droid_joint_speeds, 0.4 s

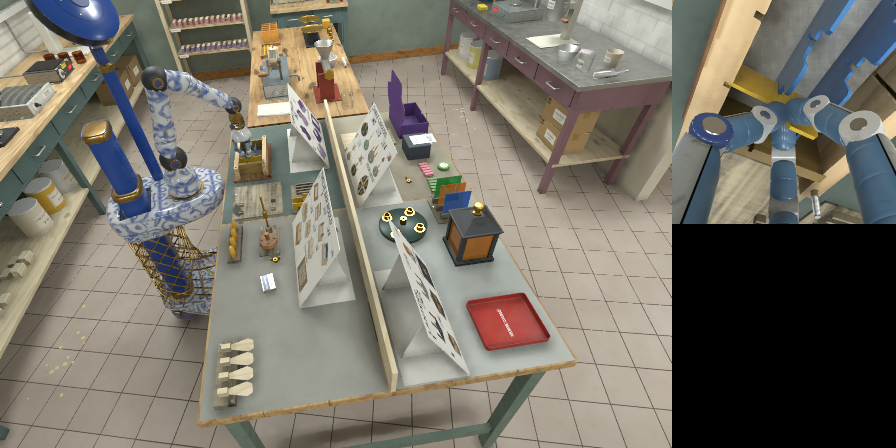R joints -8 2 6 130 -3 47 27, 369 64 84, 1 -3 -100, 98 -21 2, 0, tips 0 -5 146, 8 4 146, -6 3 147. Torso joints 492. Base. Camera 295 -1551 1095, 21 69 -70, 94 -34 -6

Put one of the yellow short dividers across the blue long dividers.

[0.00, 0.02, 0.00, 0.02, 0.00, -0.04, 0.00, 1.00, 0.000, 0.000, 0.000, 0.000, 0.000, 0.000, 0.000, 0.000, 0.000, 0.000, 0.000, 0.000, 0.000]
